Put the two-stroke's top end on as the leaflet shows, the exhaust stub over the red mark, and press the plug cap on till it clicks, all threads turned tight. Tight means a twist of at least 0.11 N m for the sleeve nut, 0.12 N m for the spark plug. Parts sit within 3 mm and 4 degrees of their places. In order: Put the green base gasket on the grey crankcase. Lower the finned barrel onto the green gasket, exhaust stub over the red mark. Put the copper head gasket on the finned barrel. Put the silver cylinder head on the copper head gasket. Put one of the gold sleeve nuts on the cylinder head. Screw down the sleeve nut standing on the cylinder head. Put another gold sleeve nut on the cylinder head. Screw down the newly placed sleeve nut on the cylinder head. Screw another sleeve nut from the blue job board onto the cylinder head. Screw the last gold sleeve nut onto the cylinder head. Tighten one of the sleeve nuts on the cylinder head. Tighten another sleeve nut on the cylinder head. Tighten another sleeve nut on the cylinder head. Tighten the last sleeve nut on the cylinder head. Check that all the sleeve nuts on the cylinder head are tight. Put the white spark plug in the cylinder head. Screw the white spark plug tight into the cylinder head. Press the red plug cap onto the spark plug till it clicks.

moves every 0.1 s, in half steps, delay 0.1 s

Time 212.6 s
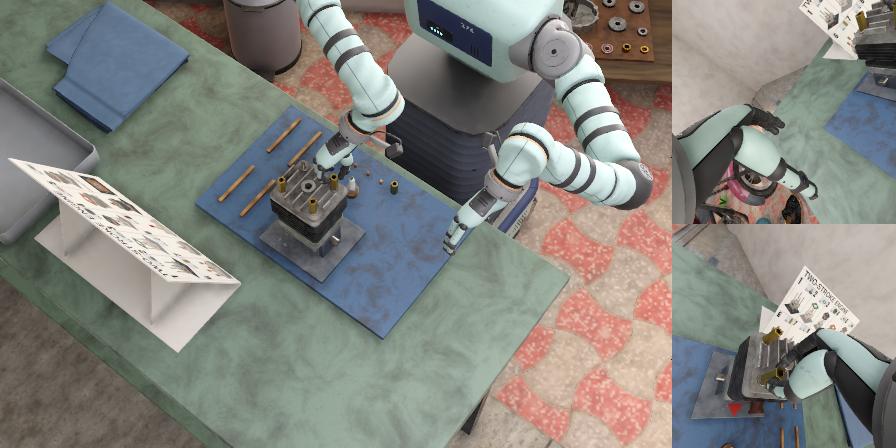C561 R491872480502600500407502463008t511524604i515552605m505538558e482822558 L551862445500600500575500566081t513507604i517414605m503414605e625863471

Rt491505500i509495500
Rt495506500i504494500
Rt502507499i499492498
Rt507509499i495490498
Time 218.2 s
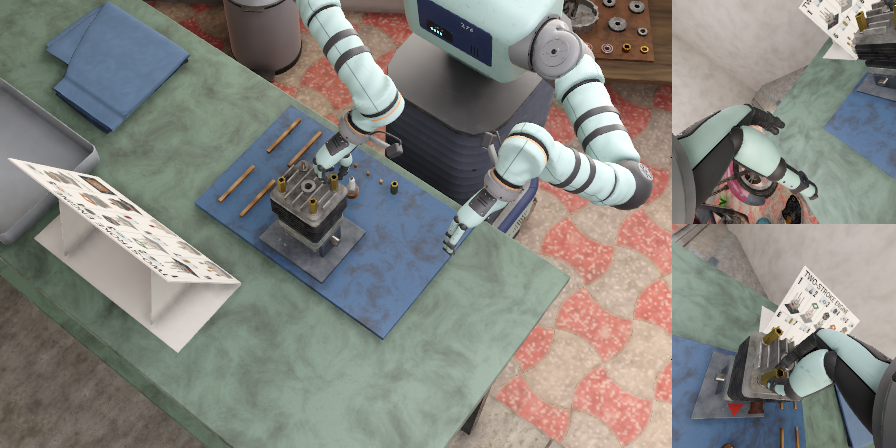C561 R491872480502600500407502463006t513526604i513551605m505538558e482822558 L550862445500600500575500566081t513507604i517414605m503414605e625863471

Rt495499500i505500499
Rt491502500i508497500
Rt491505500i509495500
Rt495506500i506494500
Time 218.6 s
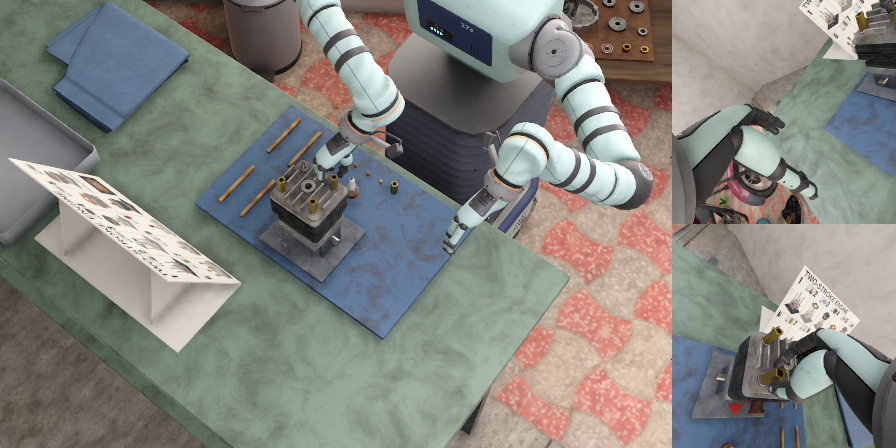C561 R491872480502600500407502463006t507525604i519551605m505538558e482822558 L551862445500600500575500566081t513507604i517414605m503414605e625863471

Rt501507500i500492499
Rt506509499i495491498
Rt508509498i494490496
Rt509506499i496492497
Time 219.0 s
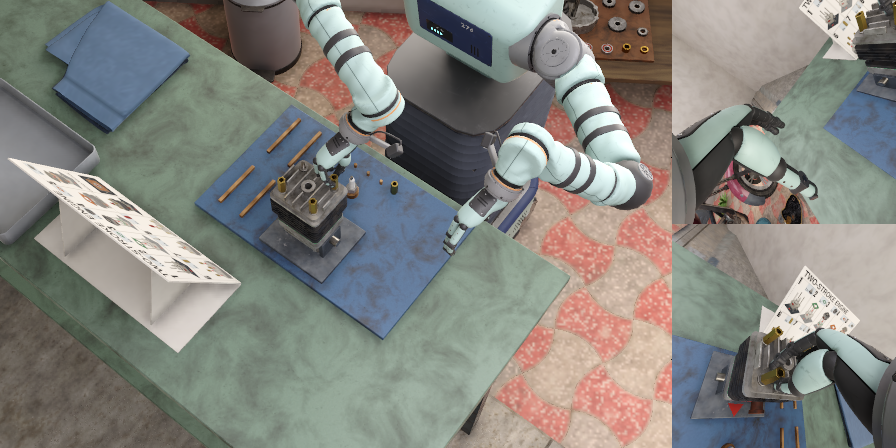C561 R491872480502600500407502463000t505531604i521546605m505538558e482822558 L551862445500600500575500566081t513507604i517414605m503414605e625863471

Ri497492497
Rt508507498
Rt508508497i497491496
Ri496491496
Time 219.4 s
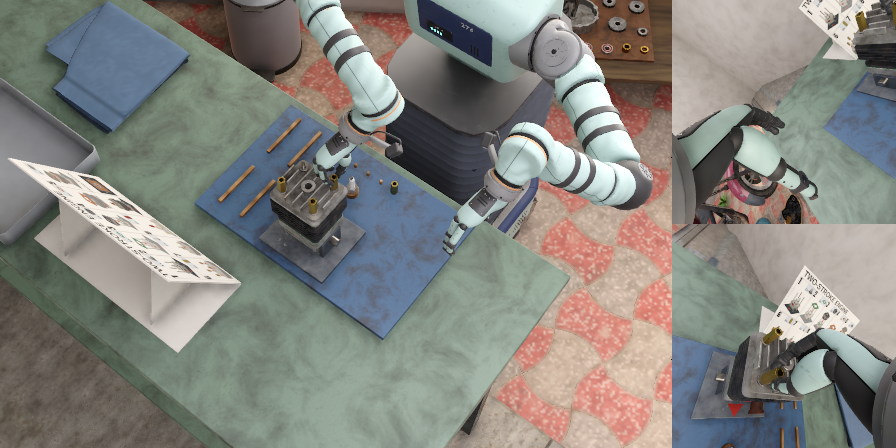C561 R491872480502600500407502463001t508529605i520547606m505538558e482822558 L550862445500600500575500566081t513507604i517414605m503414605e625863471

Rt507509497
Rt507510497i497490496
hold
hold
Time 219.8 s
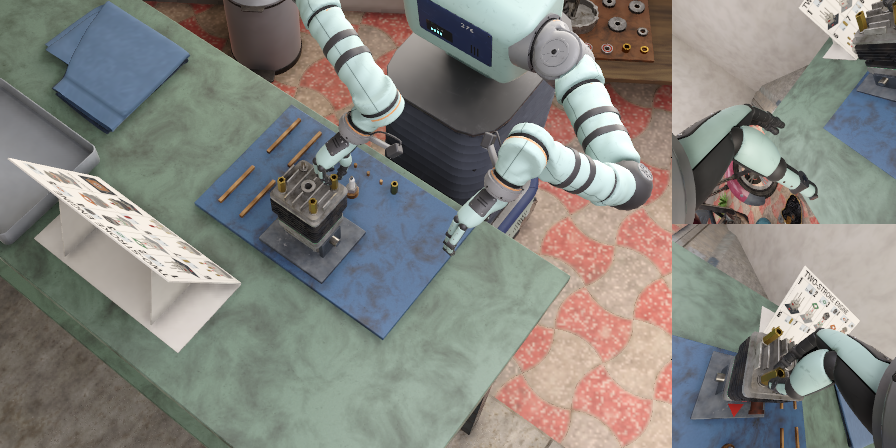C561 R491872480502600500407502463003t512528605i514549606m505538558e482822558 L550862445500600500575500566081t513507604i517414605m503414605e625863471

Rt502500499i500499499
Rt501497499i500502499
Rt500497499i500502499
Rt496498499i503501499
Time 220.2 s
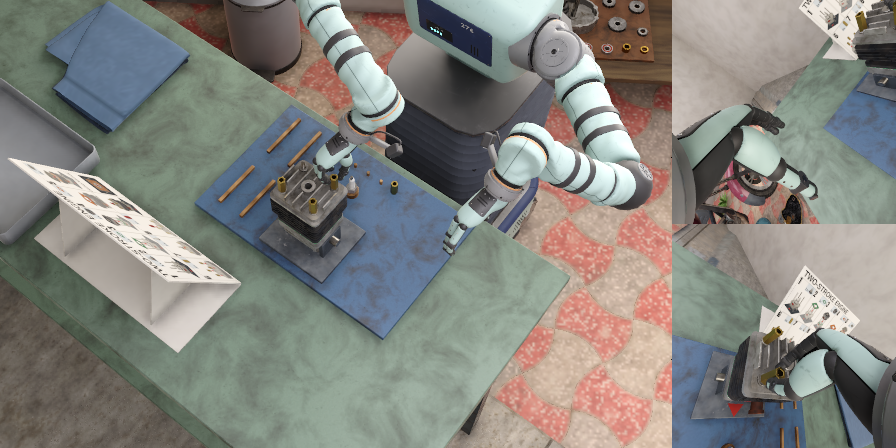C561 R491872480502600500407502463007t514525604i513551605m505538558e482822558 L550862445500600500575500566081t513507604i517414605m503414605e625863471

Rt492501500i507499500
Rt490504500i509496500
Rt493506500i507494500
Rt498507500i502493499
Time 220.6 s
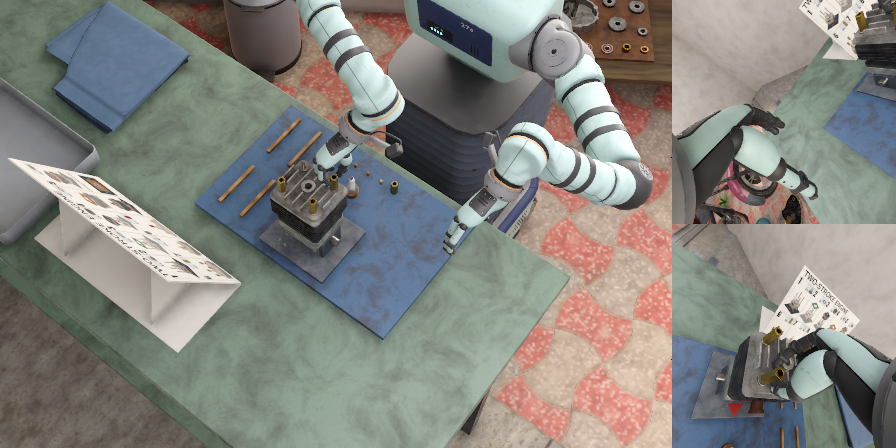C561 R491872480502600500407502463003t504527604i523549605m505538558e482822558 L551862445500600500575500566081t513507604i517414605m503414605e625863471

Rt504508500i497491498
Rt508509499i495490497
Rt509506499i495492497
hold
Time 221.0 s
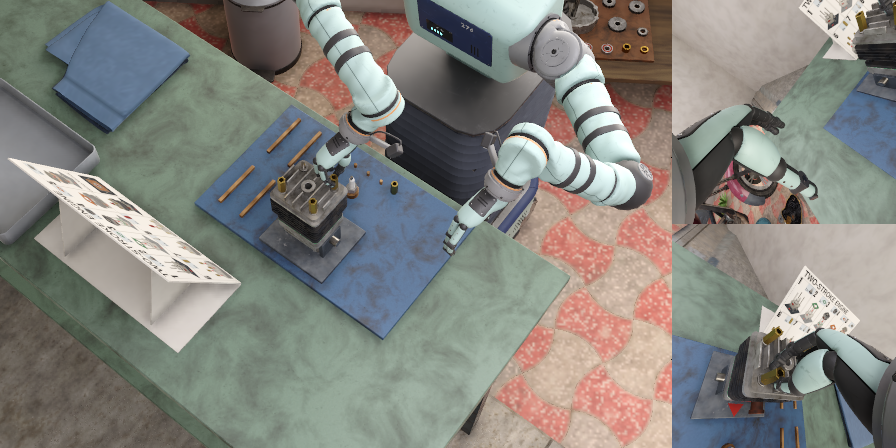C561 R491872480502600500407502463000t505531604i521546605m505538558e482822558 L551862445500600500575500566081t513507604i517414605m503414605e625863471

hold
Rt508507498
Rt508508497i497491496
Rt508509497
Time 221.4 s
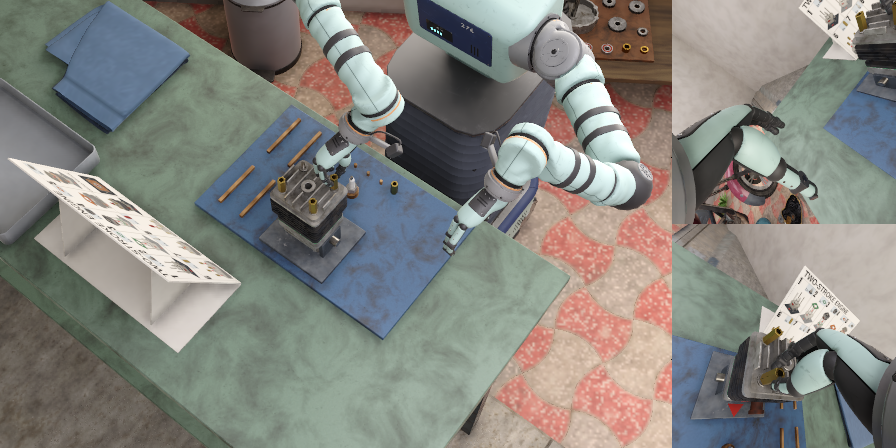C561 R491872480502600500407502463001t508529605i519547606m505538558e482822558 L550862445500600500575500566081t513507604i517414605m503414605e625863471

R500498504i497490496
Rt507510497
hold
Rt503501499i498499499
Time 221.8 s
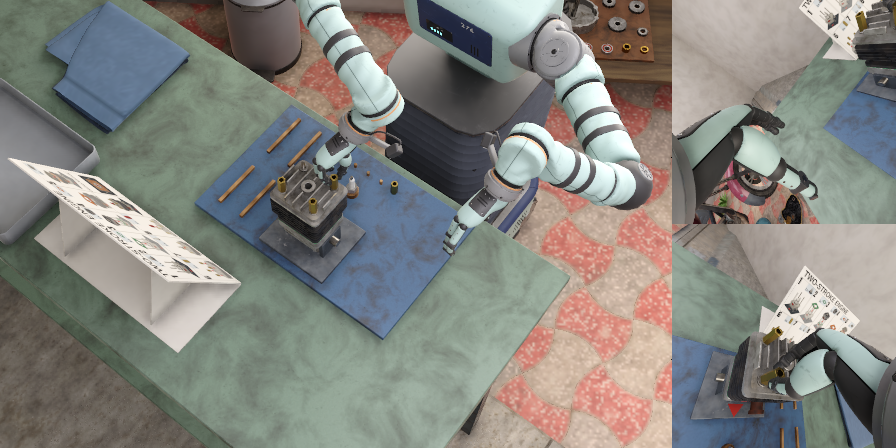C561 R491872480502600500407502463003t511527605i515549606m505538558e482822558 L550862445500600500575500566081t513507604i517414605m503414605e625863471

Rt502498499i498502499
Rt501497499i498503499
Rt499498499i501501499
Rt494500500i505499500
